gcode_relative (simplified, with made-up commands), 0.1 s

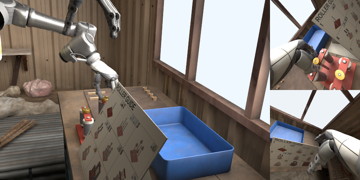R 596 -373 470, 0 0 -100, 100 -7 0, 104, tips 9 -10 133, 25 112 135, 7 113 135, -11 113 131. L 600 -47 164, 0 -1 -100, -96 29 0, 31, tips 15 -28 134, 25 -74 135, 7 -74 135, -11 -43 71. Base. Camera 715 -1088 569, 0 94 -33, 100 1 4

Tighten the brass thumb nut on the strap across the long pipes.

T2 G91 G1 X0.0 Y0.4 Z0.1 A0.2 B-0.2 C8.3 S22.3
T2 M100 (middle) 0.0 1.0 0.0
